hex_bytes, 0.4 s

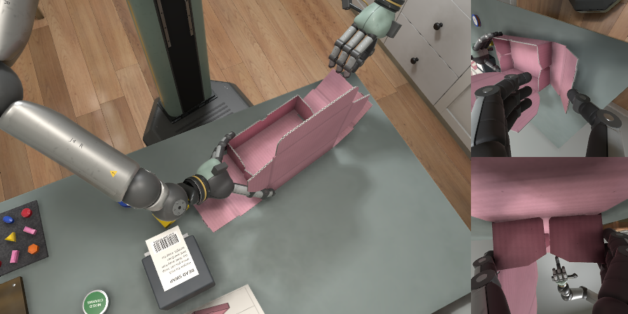R 28 782 339, 70 46 54, -61 -1 79, 126, tips 0 -87 138, 23 82 141, 0 83 140, -23 81 142. L 270 678 555, -38 82 -44, 68 57 47, 54, tips 0 37 145, 23 -35 147, 0 -35 147, -23 -35 147. Base. Camera 835, 0 91 42, 100 0 0

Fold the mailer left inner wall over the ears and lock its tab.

80080080080080080000080080080080080C7F58008008008007EF80786AB0F80AB5B8947A4914800800800800800800800800800800800800800800800
